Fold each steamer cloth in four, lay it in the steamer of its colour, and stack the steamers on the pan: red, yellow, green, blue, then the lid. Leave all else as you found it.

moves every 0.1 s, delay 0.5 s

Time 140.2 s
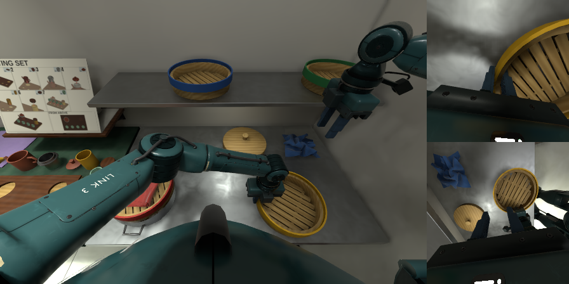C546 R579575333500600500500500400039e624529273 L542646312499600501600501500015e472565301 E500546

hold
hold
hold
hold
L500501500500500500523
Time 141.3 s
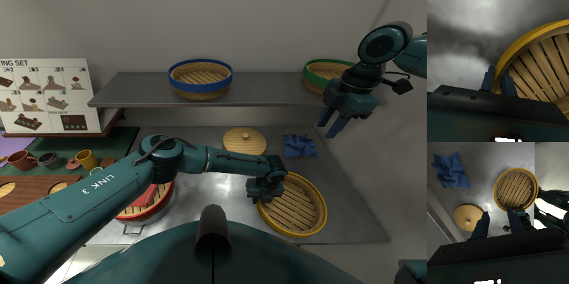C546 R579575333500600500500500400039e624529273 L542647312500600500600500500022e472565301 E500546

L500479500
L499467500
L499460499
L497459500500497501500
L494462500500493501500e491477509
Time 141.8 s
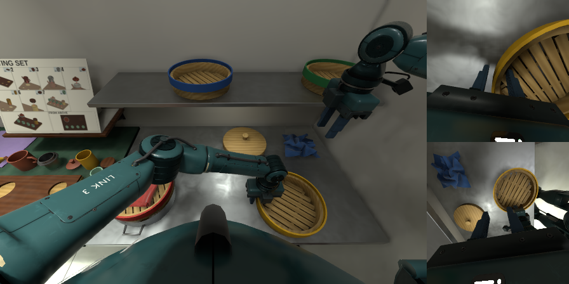C546 R579575333500600500500500400039e624529273 L542647312500600500600500500038e472565301 E500546

L489464500500488500500
L482464501500485500500
L474466501499484500500
L468467500499484500500
L463469500499483500500
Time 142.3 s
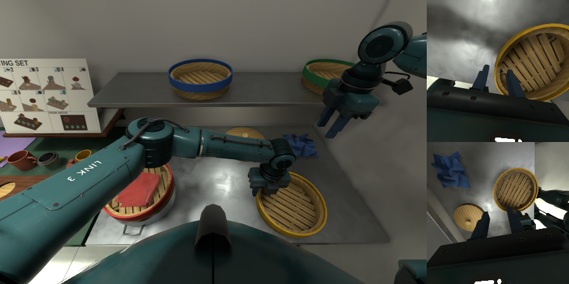C546 R579575333500600500500500400039e624529273 L541630312500600500600500502038e469557305 E500546

L460471501500483501500e461480506
L457473501500484501500
L455476501500484500500
L456479500499484500500
L457482500499484501500
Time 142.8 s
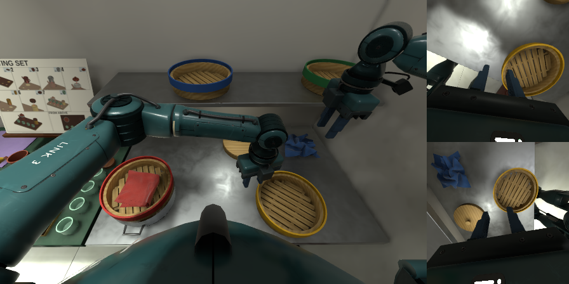C546 R579575333500600500500500400039e624529273 L529610312500600500595500530038e456547310 E500546

L459485500499484501500
L460488501500483500500
L460490500500483500500
L460490500500483501500e462492486
L460490500499484501500e464492484
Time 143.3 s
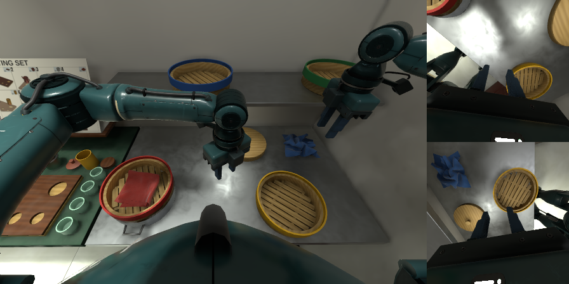C546 R579575333500600500500500400039e624529273 L506597313500600500583500556038e433539311 E500546

L459491501500483500500e461493480
L458492500500483500500
L457492500500483500500
L457492500499484501500
L456493500499483501500
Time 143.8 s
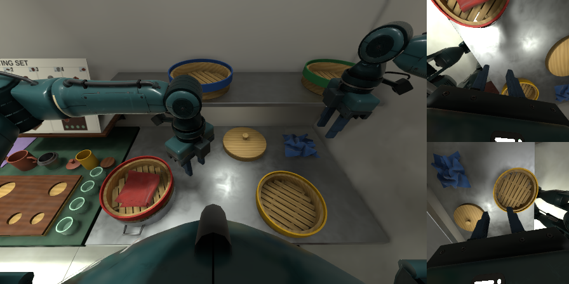C546 R579575333500600500500500400039e624529273 L485591313500600500562500579038e413536306 E500546

L455494501500483500500
L454495501500483500500
L453497500500484500500
L455498500500484501500
L462499500500487501500
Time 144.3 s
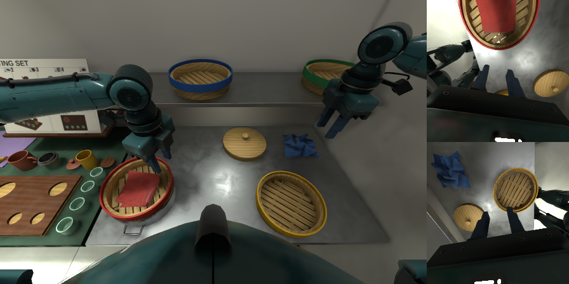C546 R579575333500600500500500400039e624529273 L463587313500600500536500593038e393534294 E500546

L472499500500490500500
L485499500500495500500
hold
hold
hold
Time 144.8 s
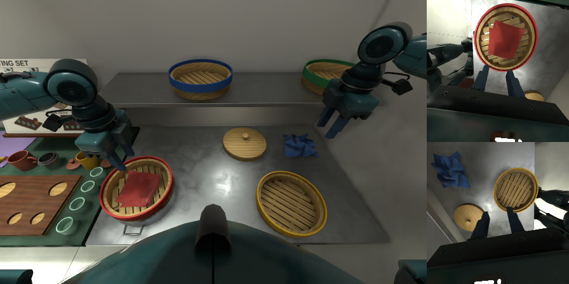C546 R579575333500600500500500400039e624529273 L440585313500600500507500600038e377535276 E500546

hold
hold
hold
B500502500
B500503500
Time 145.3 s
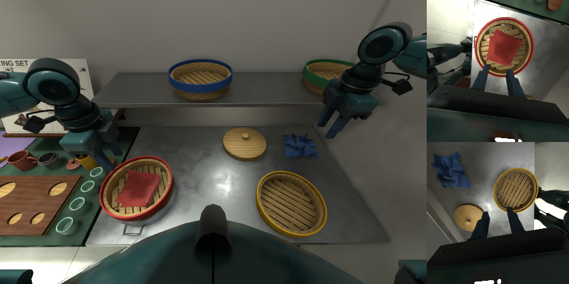C546 R579575333500600500500500400039e624529273 L434585313500600500500500600038e374535269 E500546

B500505500
B500506500
B500507500
B500508500
B500509500
B500511500
B500512500
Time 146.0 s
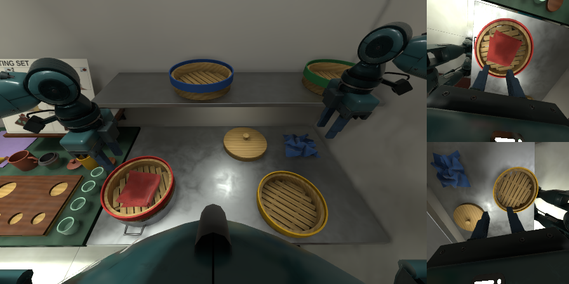C546 R579575333500600500500500400039e624529273 L434585313500600500500500600038e374535269 E500546

B500513500
B500514500
B500516500
B500517500
B500518500
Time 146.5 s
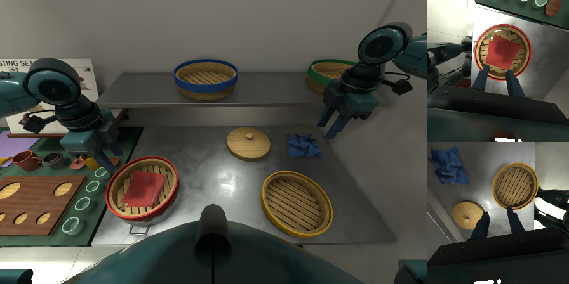C546 R579575333500600500500500400039e624529273 L434585313500600500500500600038e374535269 E500546

B500519500
B500521500
B500522500
B500523500
B500523500
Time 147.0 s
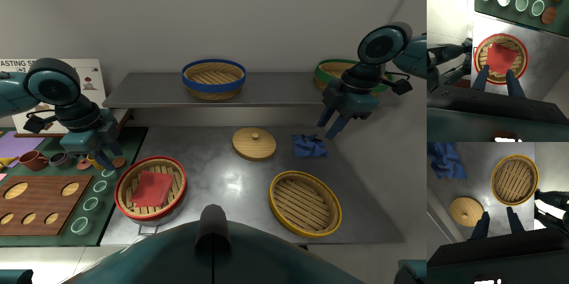C546 R579575333500600500500500400039e624529273 L434585313500600500500500600038e374535269 E500546

B500525500
B500526500
B500527500
B500528500
B500529500
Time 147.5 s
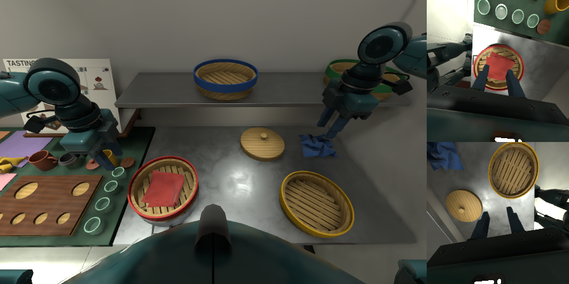C546 R579575333500600500500500400039e624529273 L434585313500600500500500600038e374535269 E500546

B500530500
B500531500
B500532500
B500533500
B500533500
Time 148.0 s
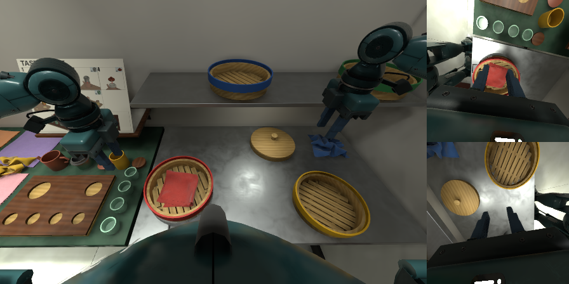C546 R579575333500600500500500400039e624529273 L434585313500600500500500600038e374535269 E500546

B500534500
B500535500
B500536500
B500536500
B500537500
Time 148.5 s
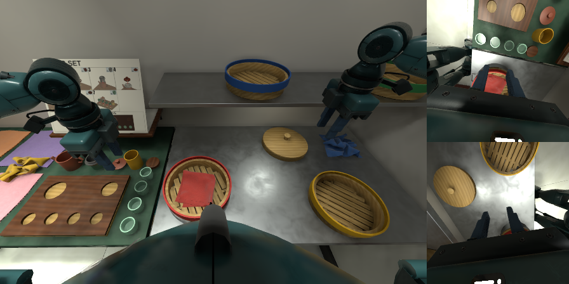C546 R579575333500600500500500400039e624529273 L434585313500600500500500600038e374535269 E500546

B500538500
B500539500
B500539500
B500539500
B500540500
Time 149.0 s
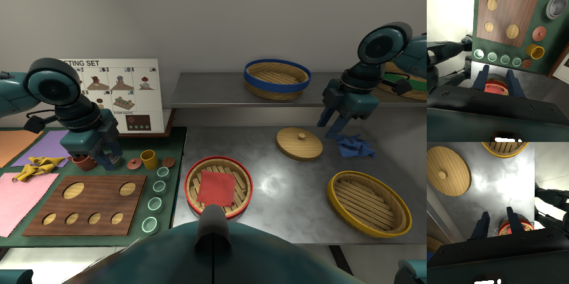C546 R579575333500600500500500400039e624529273 L434585313500600500500500600038e374535269 E500546

B500541500
B500541500
B500541500
B500542500
B500542500
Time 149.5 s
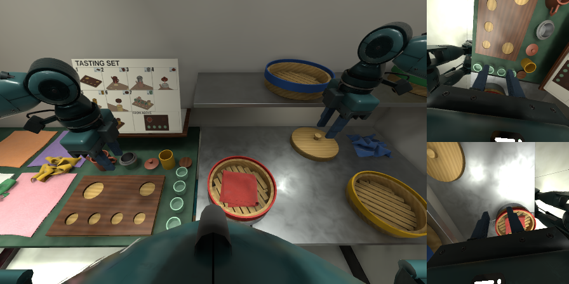C546 R579575333500600500500500400039e624529273 L434585313500600500500500600038e374535269 E500546

B500543500
B500542500
B500543500
B500544500
B500543500
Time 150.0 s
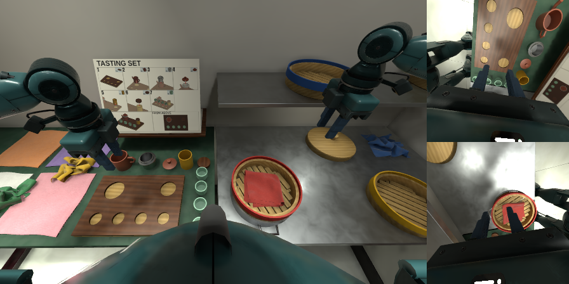C546 R579575333500600500500500400039e622529273 L435585313500600500500500600038e372535269 E500546

B500543500
B500544500
B500544500
B500543500
B500543500
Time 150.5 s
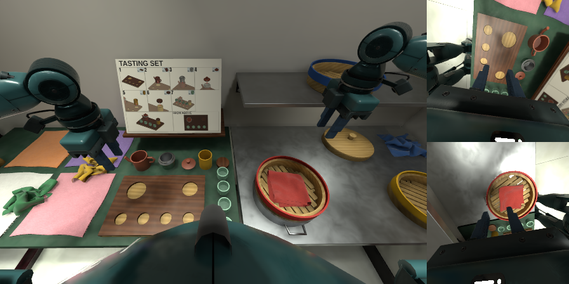C546 R579575333500600500500500400039e624529273 L434585313500600500500500600038e374535269 E500546

B500544500
B500544500
B500543500
B500543500
B500543500
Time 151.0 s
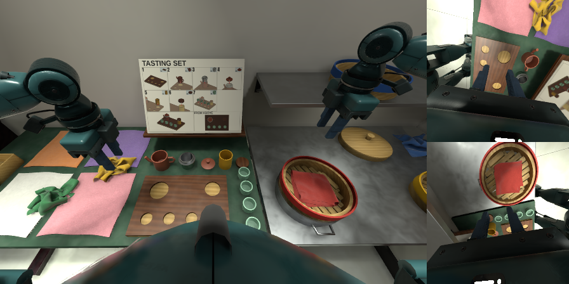C546 R579575333500600500500500400039e622529273 L435585313500600500500500600038e372535269 E500546

B500542500
B500542500
B500542500
B500541500
B500541500
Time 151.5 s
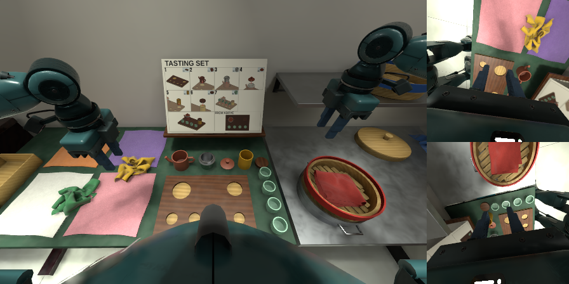C546 R579575333500600500500500400039e624529273 L434585313500600500500500600038e374535269 E500546

B500541500
B500540500
B500539500
B500538500
B500538500
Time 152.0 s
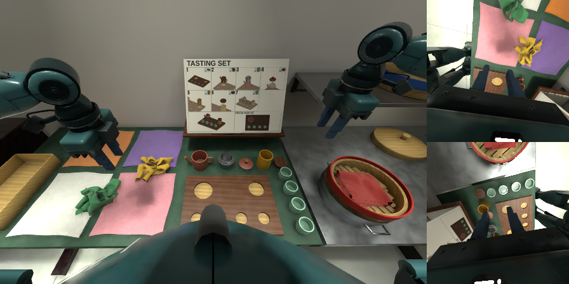C546 R579575333500600500500500400039e624529273 L435585313500600500500500600038e374535269 E500546

B500537500
B500537500
B500537500
B500536500
B500535500
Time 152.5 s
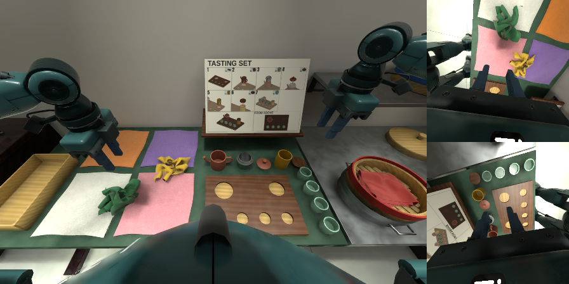C546 R579575333500600500500500400039e624529273 L434585313500600500500500600038e374535269 E500546

B500534500
B500532500
B500532500
B500531500
B500531500
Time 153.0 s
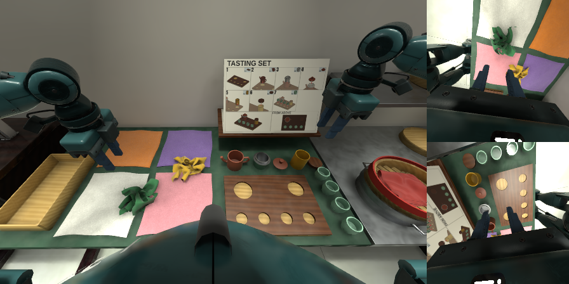C546 R579575333500600500500500400039e622529273 L434585313500600500500500600038e372535269 E500546

B500529500
B500528500
B500528500
B500527500
B500526500
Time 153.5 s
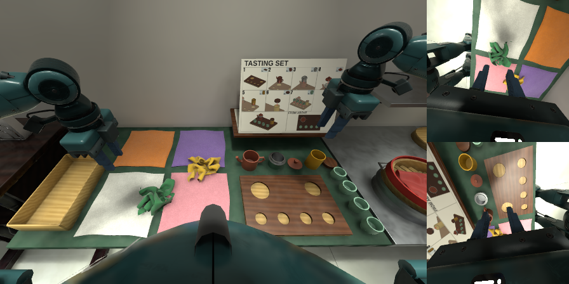C546 R579575333500600500500500400039e624529273 L434585313500600500500500600038e374535269 E500546

B500524500
B500523500
B500522500
B500521500
B500519500
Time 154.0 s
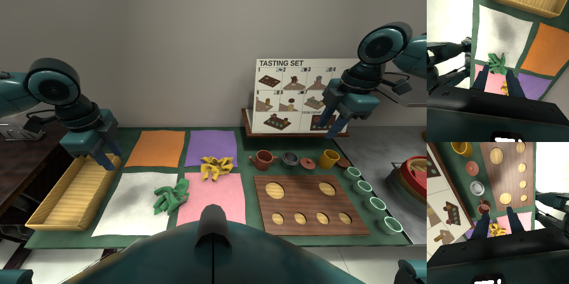C546 R579575333500600500500500400039e624529273 L434585313500600500500500600038e374535269 E500546

B500518500
B500517500
B500516500
B500515500
B500514500
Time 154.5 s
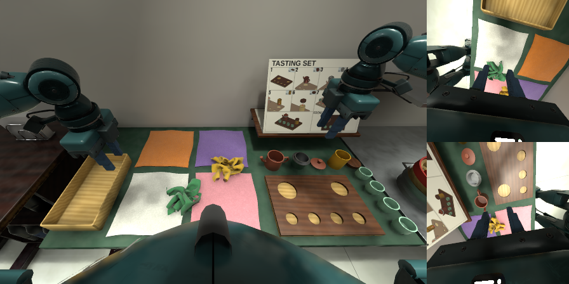C546 R579575333500600500500500400039e623529273 L434585313500600500500500600038e373535269 E500546

B500513500
B500511500
B500510500
B500509500
B500508500
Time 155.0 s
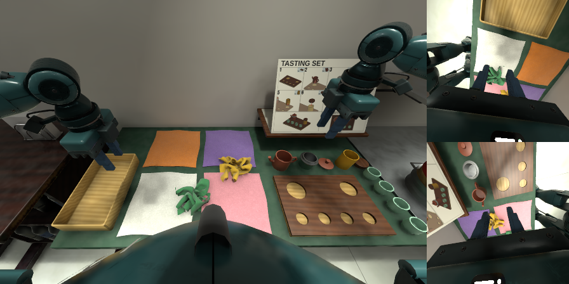C546 R579575333500600500500500400039e624529273 L435585313500600500500500600038e374535269 E500546

B500506500
B500505500
hold
B500502500
hold
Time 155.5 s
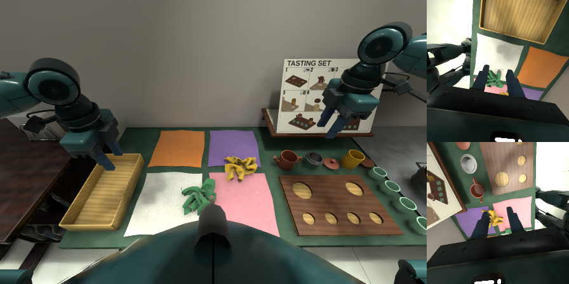C546 R579575333500600500500500400039e624529273 L434585313500600500500500600038e374535269 E500546

hold
hold
hold
R497501501500504500500 L502502500500499500500
R494503501500508500500 L503504499500498500500
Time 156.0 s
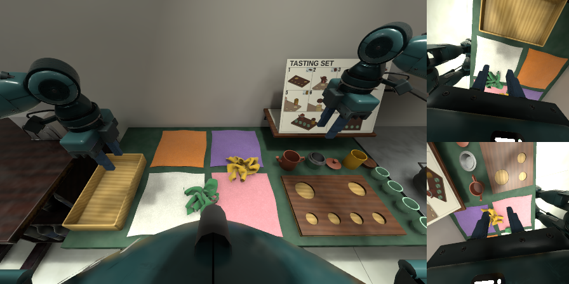C546 R579575333500600500500500400039e624529273 L435585313500600500500500600038e374535269 E500546

R490505502501512501500 L505507499500496500500
R488506503501516501500 L507508498500495500500
R487506503501518501500 L508509498500494500500
R487506504501518501500 L508509498500494500500
R487506504501518501500 L508510499500494500500
R487507504501518501500 L508510499500495500500
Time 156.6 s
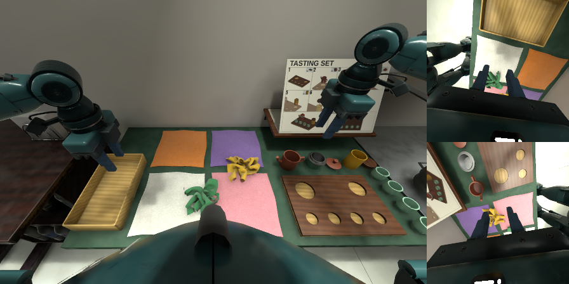C546 R578575333500600500495500400039e624529274 L435585313500600500499500600038e374536270 E500546

R487507503501518501500 L508509498500495500500
R487507503501518501500 L508509498500494500500
R487507504501518501500e494499508 L508509498500494499500
R487508504501518501500e494499508 L508509499500494499500
R488508505501518501500e494500508 L507509499500495500500
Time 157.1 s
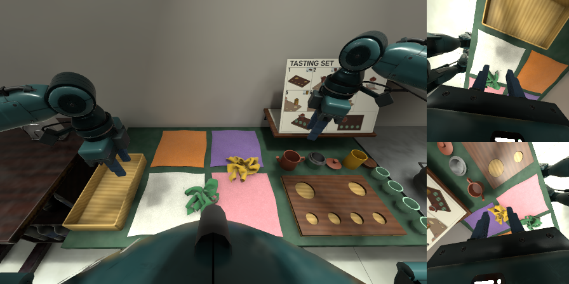C546 R571579335499600502462501408039e622530277 L439591312499600500488500599038e375537273 E500546

R488508504501518501500e494499507 L508510499500495500500
R488509504501518501500e493500508 L508510498500494500500
R488508504501518501500 L508509499500494500500
R488508505501518501500 L508508499500494500500
R488509505501518501500 L508509499500495500500
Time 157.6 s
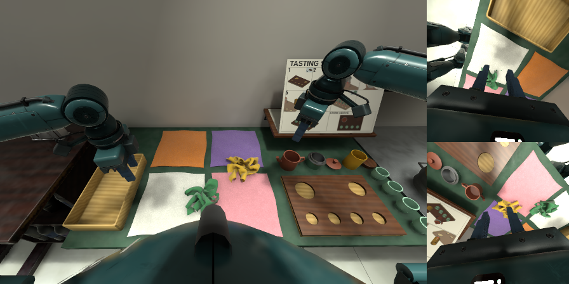C546 R564583337498600504434502425039e619531281 L444596311500600500478500598038e377539275 E500546

R488509505501518501500 L507510498500495500500
R489509505501518501500 L507510498500495500500
R488509505501518501500 L508509499500494500500
R488510505501518501500 L508509499500494500500
R489510505501518501500 L508510499500494499500
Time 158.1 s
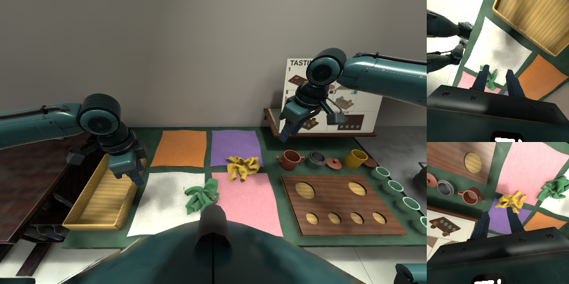C546 R558587339499600506413502450039e615531285 L448600310500600500468500595038e379541279 E500546

R489509505501518501500 L508510499500494499500
R489509505501518501500 L508509499500494500500
R489510505501518502500e491501508 L508509499500495500500
R489510505500518502500 L508509499500495500500
R489509505501518502500 L508509499500495500500
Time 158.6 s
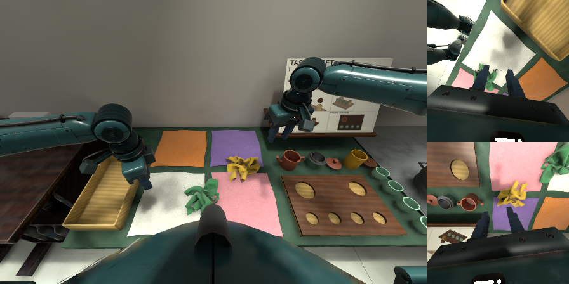C546 R552592342499600508402501480039e611532290 L452605310500600500459500591038e382543282 E500546

R489510505501517503500 L508510498500494500500
R489511506501518503500 L508510499500494500500
R489511506501518503500 L508509499500495500500
R489511506501518502500 L508509499500495500500
R489511506501517502500 L508510499500494500500
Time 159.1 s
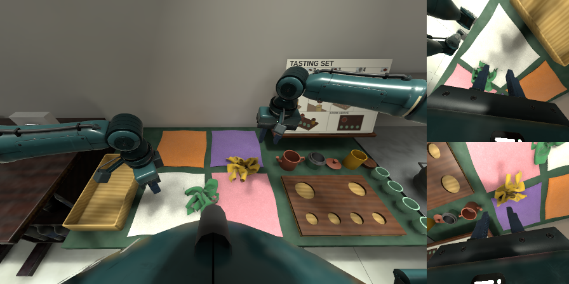C546 R547597344500600509401499510039e607534294 L455610309500600500451500587038e385546285 E500546

R489511507501518503500 L508510499500494500500e506503506
R489512507500518503500e491503506 L508510499500494500500
R490512507500518502500 L508509499500495500500
R490512507501517502500 L508509499500495500500
R490513506501518503500 L508509499500494499500
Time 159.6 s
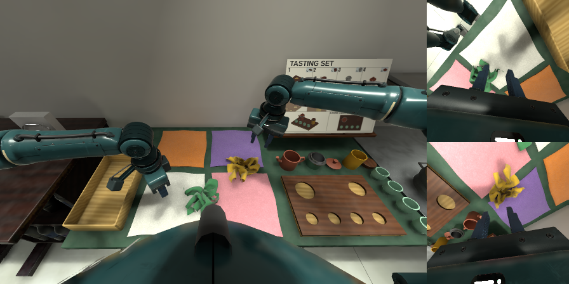C546 R541603347499599511409494541039e602538298 L459615309500600500443500582038e388549288 E500546

R490513507501518503500 L508510499500494499500
R490513507501518502500 L508510499500495500500
R489513507501518502500 L508510499500495500500
R490513507501517502500 L508509499500494500500
R490514508501517503500 L508509499500494500500
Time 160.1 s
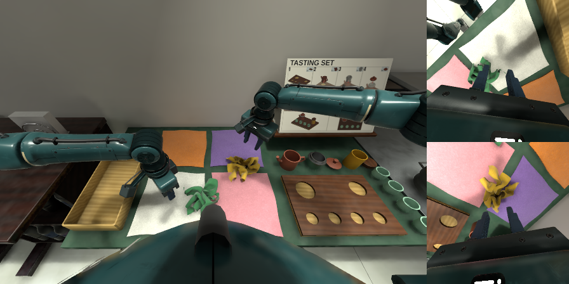C546 R535609351498599512429490570039e597540301 L464620308500600500434500575038e392552291 E500546

R491514508501518503500 L508510499500495500500
R491514507501518502500e488506504 L508510500500495500500
R490513508501518502500e487506504 L508510499500494500500
R490514508501517502500e486508504 L508510499500494500500
R491515508501518503500e486510504 L508510499500494500500
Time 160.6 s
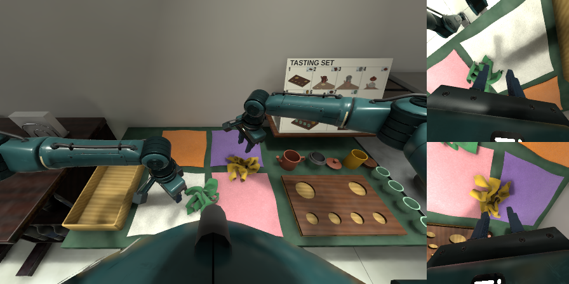C546 R529616355498599514456487589039e591545304 L468625307500600500426500567038e395555293 E500546

R491514508501518503500 L509509500500495500500
R491515508501518502497 L508510499500495500500
R491515509501517502500 L508510499500495500500
R491515508501517502500 L508509499500494500500
R493512507501514502500 L507507499500495500500
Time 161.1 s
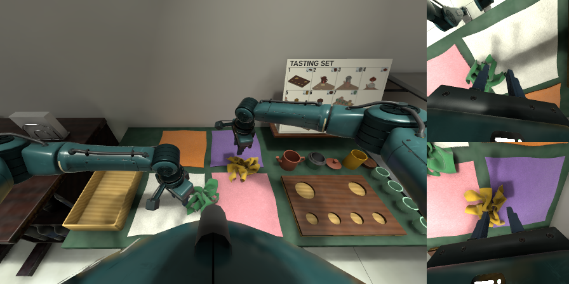C546 R525623358499599516484484597039e584550306 L472630307500600500420500561038e400560295 E500546

R495508504500510502500 L505505500501497500500
R498504503500506501500 L502503500
R499501501 L501501500500499499500
hold
L500500500
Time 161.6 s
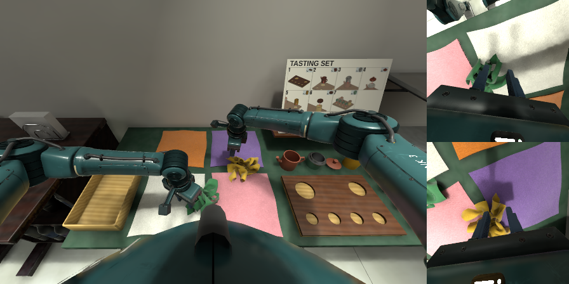C546 R520631363500599517516483597036e576555308 L476635307500600500415500552038e404564296 E500546

R500501500
R500504501 L500503499500497500500
R499508501498500500500 L500506497500494500497
R498512502497500500500 L500510495500489500500
R498516503496500500497 L500513495500486500500
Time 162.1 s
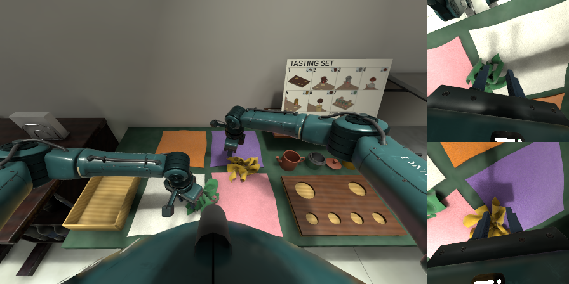C546 R519633364500599517526483595036e574557308 L478636307500600500413500549038e405565296 E500546

R498518503496499500500 L501514494500484500500
R499518503496499500500 L501514494500485500500e503509497
R498514502497500500500 L501512495500487500500
R499510502 L500508497500491500500
R499505501499500500500 L500504498499495500500
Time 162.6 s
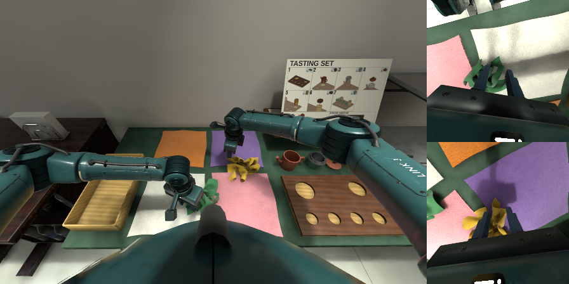C546 R518637365500599514526486596035e572559308 L478639305500600500408500539035e405567296 E500546

hold
R500500500
hold
hold
hold
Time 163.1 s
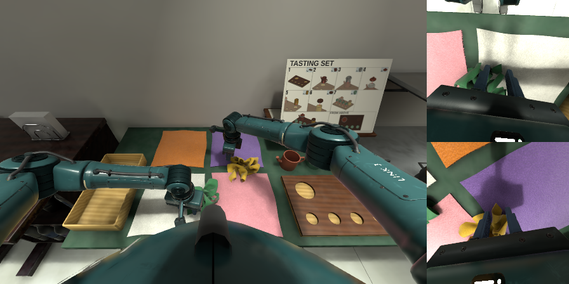C546 R518644366500600509526491596033e564564307 L478645303500600500402500519035e406571294 E500546

R500501500 L500501500
R500503500 L500503500
R500505500 L500505500
R500506500 L500505500501500500500
R499506500 L500505500
R499506500 L500505500
R500505500 L500505500
R500505500 L500505500
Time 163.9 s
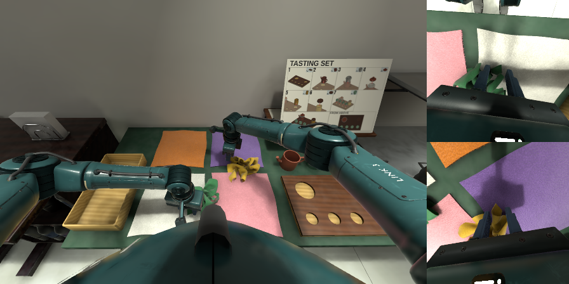C546 R517644366500600509526492596033e563564307 L478646303500600499402500518035e406572293 E500546

R500505500 L500504500
R500505500 L500504500
R500505500 L500505500
R500506500 L501505500
R500505500 L501504501
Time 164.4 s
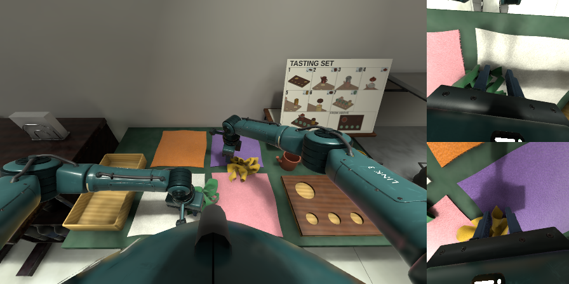C546 R517647366500600509526492596033e562566307 L478648303500600500402500518035e406573293 E500546

hold
hold
hold
hold
hold
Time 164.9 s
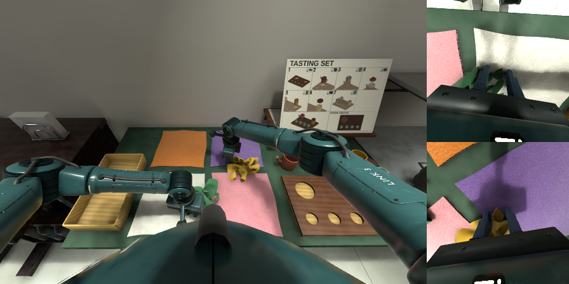C546 R517650366500600509526492596033e560568306 L478651303500600500402500518035e407574293 E500546

L500501500
hold
hold
L500501500
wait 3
R500500500500500500489 L500500500500500500488
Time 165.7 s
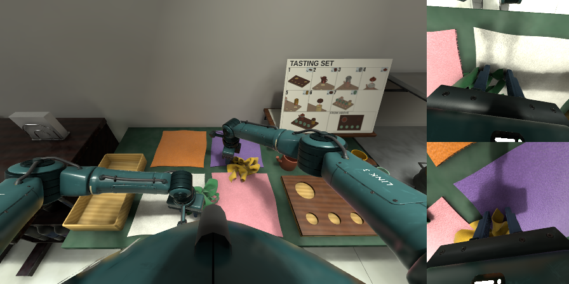C546 R517651366500600509526492596033e560568306 L478652303500600500402500518035e407575293 E500546

hold
hold
hold
R500500500500500500490 L500500500500500500490
hold
R500500500500500500497 L500500500500500500497
